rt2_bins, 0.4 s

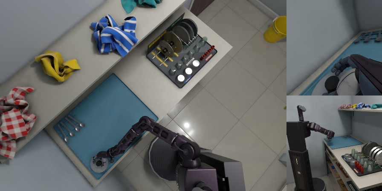R 634 -57 39, 39 77 -50, 90 -45 0, 47, tips 13 10 104, 19 69 105, 6 69 105, -9 34 56, -18 33 50. Base. Camera 317 -268 1290, -1 -21 -98, -100 2 0

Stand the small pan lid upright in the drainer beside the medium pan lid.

0 128 128 128 128 128 128 154 128 131 128 128 125 128 128 124 128 128 128 128 128 128 128 128 128 128
